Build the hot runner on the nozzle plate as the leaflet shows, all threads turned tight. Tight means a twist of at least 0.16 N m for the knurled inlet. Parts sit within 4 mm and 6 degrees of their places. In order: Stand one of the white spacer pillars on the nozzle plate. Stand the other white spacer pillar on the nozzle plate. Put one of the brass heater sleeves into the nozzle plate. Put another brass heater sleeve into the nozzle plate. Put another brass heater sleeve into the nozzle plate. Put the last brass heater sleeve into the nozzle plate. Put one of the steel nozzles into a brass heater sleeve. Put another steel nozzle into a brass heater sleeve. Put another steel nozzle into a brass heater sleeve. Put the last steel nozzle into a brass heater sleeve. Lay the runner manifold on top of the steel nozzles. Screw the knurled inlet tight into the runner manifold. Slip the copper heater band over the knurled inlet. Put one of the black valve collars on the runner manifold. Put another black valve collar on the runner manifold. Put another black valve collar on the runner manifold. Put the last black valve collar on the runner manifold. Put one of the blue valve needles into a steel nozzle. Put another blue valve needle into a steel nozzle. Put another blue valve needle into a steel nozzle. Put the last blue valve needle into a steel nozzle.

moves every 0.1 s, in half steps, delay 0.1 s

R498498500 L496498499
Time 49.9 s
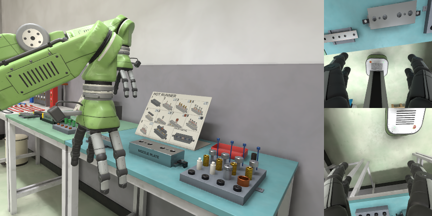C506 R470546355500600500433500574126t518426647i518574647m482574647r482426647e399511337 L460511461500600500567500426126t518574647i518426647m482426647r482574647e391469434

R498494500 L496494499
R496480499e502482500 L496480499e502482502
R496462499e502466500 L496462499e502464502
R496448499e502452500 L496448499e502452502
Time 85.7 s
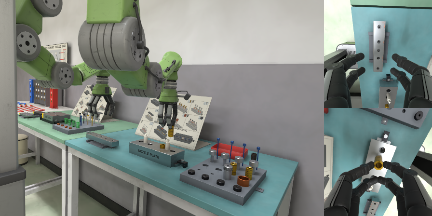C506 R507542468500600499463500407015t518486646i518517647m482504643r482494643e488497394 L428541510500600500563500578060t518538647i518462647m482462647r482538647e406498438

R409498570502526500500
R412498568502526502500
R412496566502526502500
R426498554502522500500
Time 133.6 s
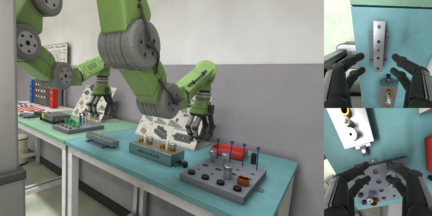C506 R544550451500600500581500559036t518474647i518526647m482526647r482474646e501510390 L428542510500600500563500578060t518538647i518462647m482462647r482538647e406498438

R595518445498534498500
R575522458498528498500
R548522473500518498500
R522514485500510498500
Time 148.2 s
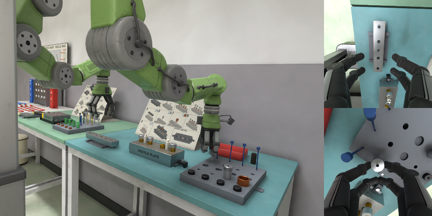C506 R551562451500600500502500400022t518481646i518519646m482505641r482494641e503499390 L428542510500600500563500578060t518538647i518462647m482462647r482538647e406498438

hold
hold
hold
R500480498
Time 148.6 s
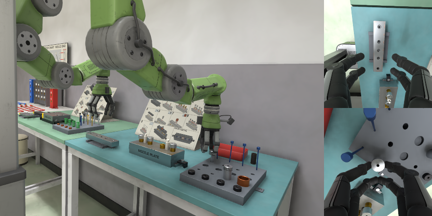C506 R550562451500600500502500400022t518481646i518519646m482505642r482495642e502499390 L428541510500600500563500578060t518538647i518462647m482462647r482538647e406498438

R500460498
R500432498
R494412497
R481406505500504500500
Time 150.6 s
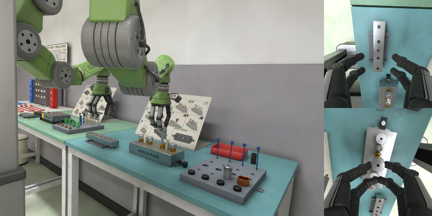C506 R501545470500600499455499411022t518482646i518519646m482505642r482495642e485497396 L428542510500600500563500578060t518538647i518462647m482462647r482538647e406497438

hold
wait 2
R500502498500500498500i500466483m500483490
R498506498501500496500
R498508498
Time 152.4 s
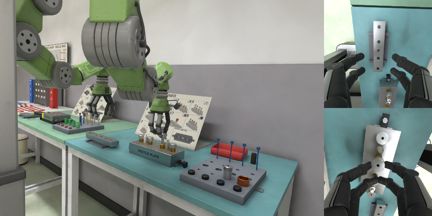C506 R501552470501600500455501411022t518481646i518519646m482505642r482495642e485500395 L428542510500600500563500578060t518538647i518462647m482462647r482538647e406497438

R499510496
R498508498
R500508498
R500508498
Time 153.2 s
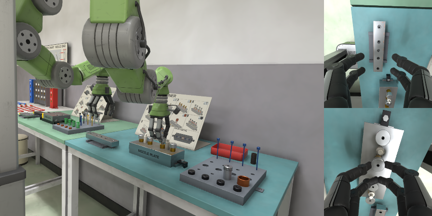C506 R501557470501600500455501411022t518481646i518519646m482505642r482495642e485502394 L428542510500600500563500578060t518538647i518462647m482462647r482538647e406497438

R498508498
R499508496
R500506498
R500504498
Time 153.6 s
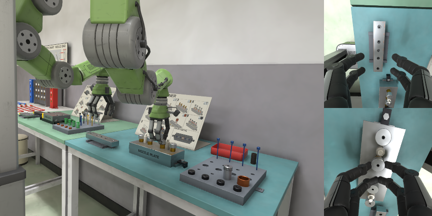C506 R501559470501600500455501411022t518481646i518519646m482505642r482495642e485503394 L428542510500600500563500578060t518538647i518462647m482462647r482538647e406497438

hold
hold
Rt500518493i499474489m500487493r500513493
Rt500506498i500491497m500495498r500505498
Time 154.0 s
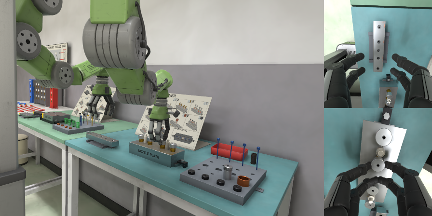C506 R501560470502600500455501411022t518481646i518519646m482505642r482495642e485503394 L428542510500600500563500578060t518538647i518462647m482462647r482538647e406497438

Rt500499500i500501500m500501500r500499500
R501498496t500499500i500501500m500501500r500499500
Rt500499500i500501500m500501500r500499500
R500498498t500498500i500501500m500502500r500498500
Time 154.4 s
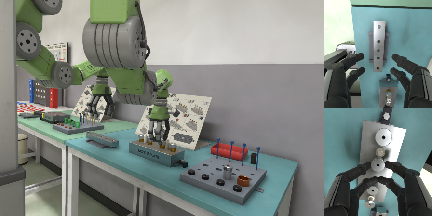C506 R501560470502600500455501411026t518479647i518521647m482507642r482493642e485503394 L428542510500600500563500578060t518538647i518462647m482462647r482538647e406497438

Rt500495500i500505500m500508501r500492501
R500492498t500494500i500506500m500514503r500486503 L501512496
R500484498t500497500i500504500m500514503r500486503 L503532496
R500470498i500501500m500511503r500490503 L504560499
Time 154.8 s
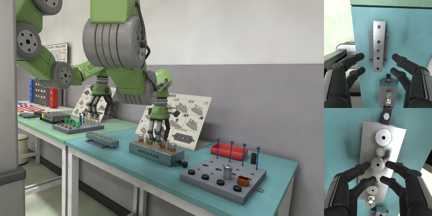C506 R501559470501600500455501411035t518475647i518525647m482514644r482485644e485503394 L428543510500600500563500578060t518538647i518462647m482462647r482538647e406498438

R501458496t500502500i500498500m500505502 L504584499
R506460489m500503501 L505580497
R517470480t500501500 L505562497
R536482461500498500500r500499500 L503534496
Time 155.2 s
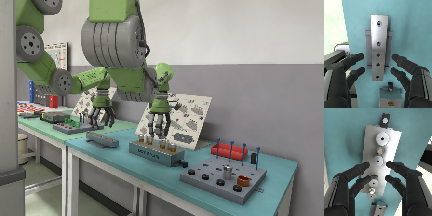C506 R502552469502600500455501411035t518475647i518526647m482524647r482476646e485501394 L429558510500600499563500578060t518538647i518462647m482462647r482538647e406505437

R557492441500496500500
R569498425498494502500 L501498496
R576500420498494502500
R578500418500494500500
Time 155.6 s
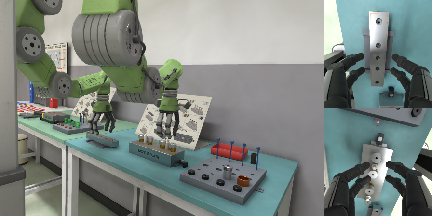C506 R512550458501600500457501410034t518475647i518525647m482525647r482475646e487501386 L429563510500600500563500578060t518538647i518462647m482462647r482538647e405506436

R578500418500494500500
R578500420498494500500
R578500420498494500500
R578500418498494500500
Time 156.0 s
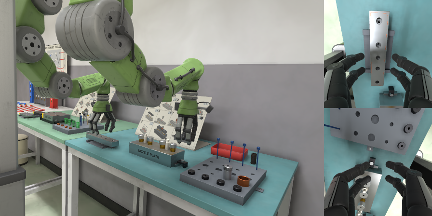C506 R529550441500600501462501408034t518475647i518525647m482525647r482475646e489502377 L430562510500600500563500578060t518538647i518462647m482462647r482538647e405506436

R578502418498494500500
R576510422498494498500
R569524427498494498500
R555528443
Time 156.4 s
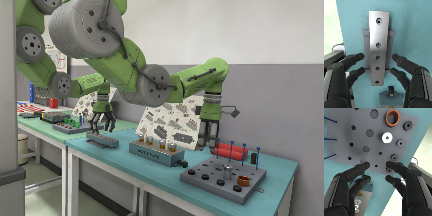C506 R546551424500600500466500406034t518475647i518525647m482525647r482475646e491501371 L430562510500600500563500578060t518538647i518462647m482462647r482538647e405506436

R536524461500498500500
R517514480
R505504491
R500498498
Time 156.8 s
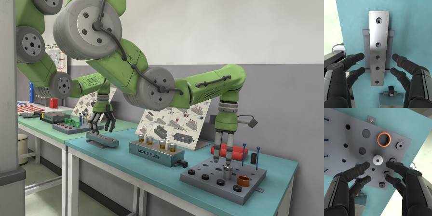C506 R555556416499600500468500405034t518475647i518525647m482525647r482475646e493502370 L430562510500600500563500578060t518538647i518462647m482462647r482538647e405506436

hold
hold
hold
L500510500
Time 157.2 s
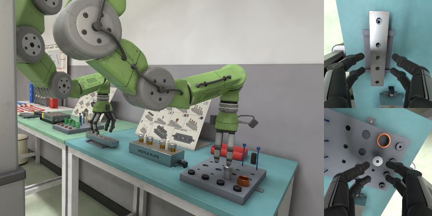C506 R555556415500600500468500405034t518475647i518525647m482525647r482475646e493502370 L430562510500600500563500578060t518538647i518462647m482462647r482538647e405506436

L498522500
L498534500
L498540500t500497500i500503500m500503500r500497500
L498538500t500491500i500508500m500508500r500492500
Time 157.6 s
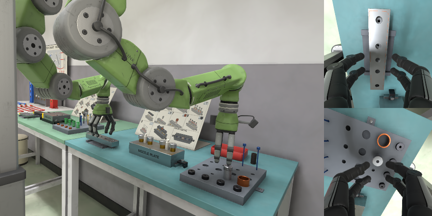C506 R555556415500600500468500405034t518475647i518525647m482525647r482475646e493502370 L430567510500600500563500578060t518538647i518462647m482462647r482538647e405508437

L498528498t500488500i500512500m500512500r500488500
L498514498t500488500i500512500m500512500r500488500
Lt500496499i500505499m500505499r500495499
Lt500486495i500520494m500520494r500482494
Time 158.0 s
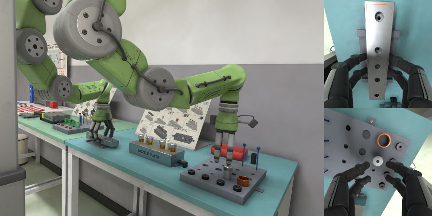C506 R555556416500600500468500405034t518475647i518525647m482525647r482475646e493502370 L430573510500600500563500578041t518528647i518471647m482471647r482528647e405509437

Lt500475490i500535486m500535486r500467486
Lt500470487i500540481m500540481r500461481
Lr500462482
hold
Lt500472488
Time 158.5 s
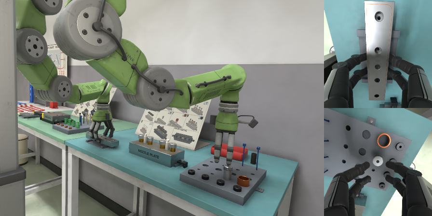C506 R555556415500600500468500405034t518475647i518525647m482525647r482475646e493502370 L429573510500600500563500578037t518526646i518473646m482473646r482526646e405509436

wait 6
L498496500
hold
hold
L498484500
L498470500
L500440500502500500500
L502412500
L511402492
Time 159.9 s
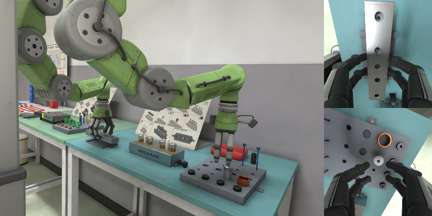C506 R555556416500600500468500405034t518475647i518525647m482525647r482475646e493502370 L429567510500600500563500578037t518526646i518473646m482473646r482526646e405508436

L525392483500500500500
L546414474
L567442467
L585474454
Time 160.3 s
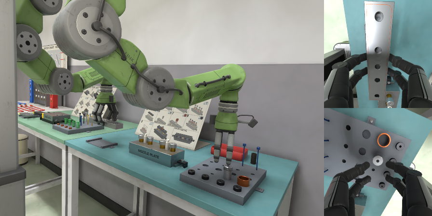C506 R555556416500600500468500405034t518475647i518525647m482525647r482475646e493502370 L436551506500600500563500578038t518526646i518473646m482473646r482526646e406503436

L598482451
L600492448
L598490447
L599488445
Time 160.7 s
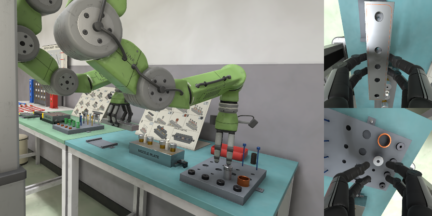C506 R555556416500600500468500405034t518475647i518525647m482525647r482475646e493502370 L456550497499600500563501578037t518526646i518473646m482473646r482526646e411503435

L599488445
L598490447
L596488449
L587488454
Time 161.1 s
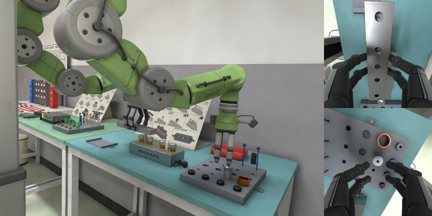C506 R555556416500600500468500405034t518475647i518525647m482525647r482475646e493502370 L477550485499600500563501578037t518526646i518473646m482473646r482526646e419504436

L574490460
L553492471
R496498497 L531490482
L511490492
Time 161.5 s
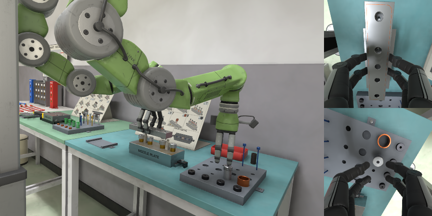C506 R555556416500600500468500405034t518475647i518525647m482525647r482475646e493502370 L492551478499600500563501578037t518526646i518473646m482473646r482526646e427503437

hold
hold
hold
hold
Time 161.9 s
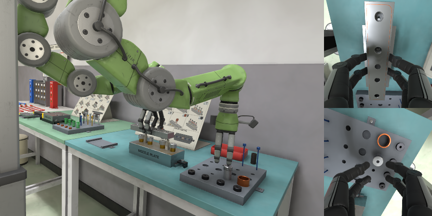C506 R555556416500600500468500405034t518475647i518525647m482525647r482475646e493502370 L493551478500600500563500578037t518526646i518473646m482473646r482526646e428503437

L503488496
L505490495
L505490493
L505490491
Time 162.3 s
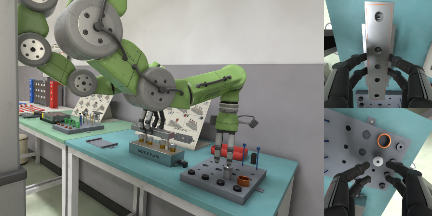C506 R555556416500600500468500405034t518475647i518525647m482525647r482475646e493502370 L494551477500600500563500578037t518526646i518473646m482473646r482526646e429503437

L507488491
L507490493
L505490493
L505488491
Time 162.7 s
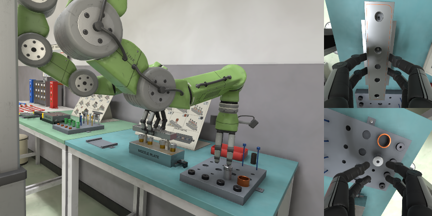C506 R555556416500600500468500405034t518475647i518525647m482525647r482475646e493502370 L496552476500600500563500578037t518526646i518473646m482473646r482526646e430503437

L507488491
L507488493
L505490493
L505490491
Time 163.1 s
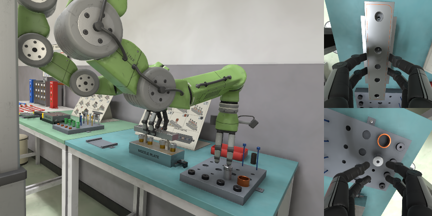C506 R555556416500600500468500405034t518475647i518525647m482525647r482475646e493502370 L497552474500600500563500578037t518526646i518473646m482473646r482526646e431503437

L505492491
L505492493
L503496496
L500498498
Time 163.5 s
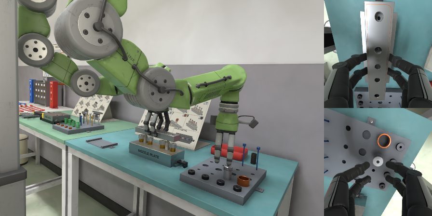C506 R555556416500600500468500405034t518475647i518525647m482525647r482475646e493502370 L499553473500600500563500578037t518526646i518473646m482473646r482526646e432503437

L496498497
L496498497
L496498497
L498498498
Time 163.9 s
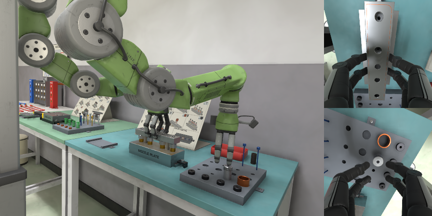C506 R555556416500600500468500405034t518475647i518525647m482525647r482475646e493502370 L499555473500600500563500578037t518526646i518473646m482473646r482526646e432504437

hold
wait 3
L496500499t500478492i500531488m500531488r500470488
Lt500492498i500511497m500511497r500489497
Lt500501500i500500501m500500501r500501500
